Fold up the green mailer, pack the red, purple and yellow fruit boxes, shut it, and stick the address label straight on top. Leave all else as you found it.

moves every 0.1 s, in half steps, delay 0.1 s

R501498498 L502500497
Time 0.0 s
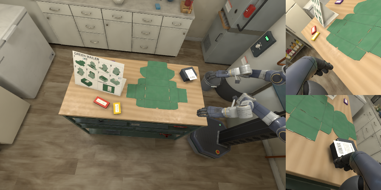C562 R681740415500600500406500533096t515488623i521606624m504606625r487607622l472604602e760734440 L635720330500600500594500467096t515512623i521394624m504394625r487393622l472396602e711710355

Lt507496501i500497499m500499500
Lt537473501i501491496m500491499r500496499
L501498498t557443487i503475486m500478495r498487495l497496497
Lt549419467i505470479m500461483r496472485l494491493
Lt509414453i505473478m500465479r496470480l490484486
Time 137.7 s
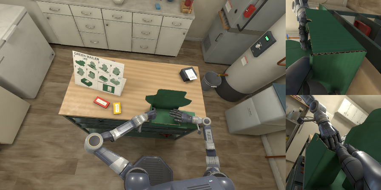C562 R593771332436577503427438529028t549606574i527643597m504654602r483645597l460623585e656768253 L540766346503572570400499505003t514460623i520442623m505442625r488441622l473440609e452700275

L501500503t500497499i500501500m500501500r500501500
L501498503t500501500i500499500m500499500r500499500l500499500
L501496503504502498500t500502500i500498500m500497500r500497500l500497500
L501496503t500502500i500497500r500497500l500496500
Rl498490510
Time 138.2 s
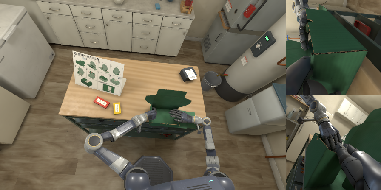C562 R593771332436577503427438529028t549605574i527643597m504654602r483645597l460623585e656768253 L540765346503571570400500505008t515463624i520439623m505439625r488440622l473439609e452700275

Lm500499499
hold
hold
Rt501500500
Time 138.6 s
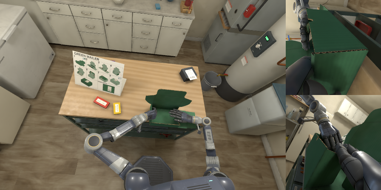C562 R593771332436577503427438529028t549605574i527643597m504654602r483645597l460623585e656768253 L540765347504571571400500506012t515464624i520437624m504437625r488438622l473436609e452700274

Lm500501500
Li499502499
Rt501499501l498491509
L500506500
L500510500i500502499
Rl498491509 L500512500
L500516500
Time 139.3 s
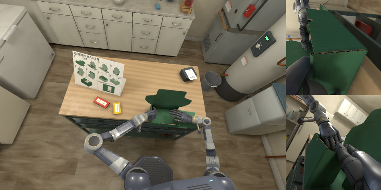C562 R593771332436577503427438529028t550605574i527643597m504654602r483645597l460623585e656768253 L541765346504571571400500506012t515464624i519438623m504437625r488438622l473436609e452700274

L500520500t500500499i501501500
L497522501
Lt500499499
Rl498491508
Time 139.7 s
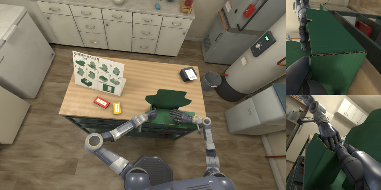C562 R593771332436577503427438529028t550605574i527643597m504654602r483645597l460623585e656768253 L541766346504571570400501505013t514466623i520438623m504438625r488438622l473436609e452701275

L495518504t501500500i501494502m500499500r500501500
Rl498491508 Lt502495499i501496502m500501500
Rl498491508 Lt502493499i500498501
Lt502492498
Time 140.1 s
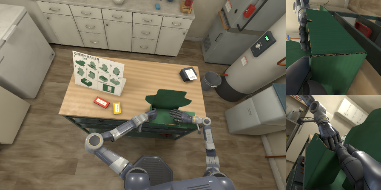C562 R593771332436577503427438530028t550605574i527643597m504654602r483645597l460621586e656768253 L541766346505573569400501505015t514466623i521434624m504437625r488438622l473436609e453701275

Rl498491508 Lt501505501i500502501m499498501r500497500l500497500
Rl498492508 L494516506507502504500t501506501
Lt502507501
L491516506508500506500t501503501m500499500
